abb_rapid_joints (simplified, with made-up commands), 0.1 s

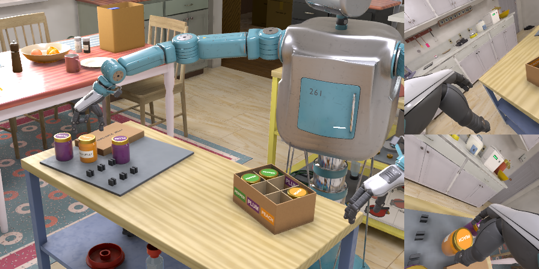R joints 84 72 -87 45 80 -46 25, 498 -731 131, 0 1 -100, 70 -71 -1, 50, tips 15 3 124, 15 91 125, 6 44 74. L joints 86 44 -81 66 105 -48 -13, 647 244 172, -3 -27 -96, -87 47 -11, 84, tips 15 3 124, 21 -96 125, 4 -96 125. Torso joints 302. Base. Camera 1801 423 854, -81 -44 -40, -48 88 1
T_ROB_R: MoveAbsJ [83.6,72.1,-86.8,45.2,79.7,-45.8,25.2], v10, fine, tool0;
T_ROB_R: g_MoveTo 49.7;
T_ROB_R: Set_thumb [15.0,2.6,124.1];
T_ROB_R: Set_index [14.5,90.9,125.3];
T_ROB_R: Set_middle [6.3,43.7,74.3];
T_ROB_L: MoveAbsJ [86.3,44.3,-81.0,65.6,105.2,-47.5,-12.9], v10, fine, tool0;
T_ROB_L: g_MoveTo 83.8;
T_ROB_L: Set_thumb [14.7,2.7,124.3];
T_ROB_L: Set_index [21.3,-95.8,125.2];
T_ROB_L: Set_middle [4.3,-96.3,125.4];
Set_torso [302.2];
Set_base [0.0,0.0,0.0];

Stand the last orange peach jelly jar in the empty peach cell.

T_ROB_R: MoveAbsJ [83.4,70.7,-86.4,41.7,80.0,-45.4,24.1], v150, fine, tool0;
T_ROB_R: g_MoveTo 50.0;
T_ROB_R: Set_thumb [15.3,2.2,124.0];
T_ROB_R: Set_index [14.6,90.9,125.4];
T_ROB_R: Set_middle [6.4,43.9,73.7];
T_ROB_L: g_MoveTo 83.3;
T_ROB_L: Set_thumb [14.8,2.6,124.4];
T_ROB_L: Set_index [21.2,-96.0,125.2];
T_ROB_L: Set_middle [4.6,-96.4,125.3];
Set_base [-0.1,-0.2,0.0];
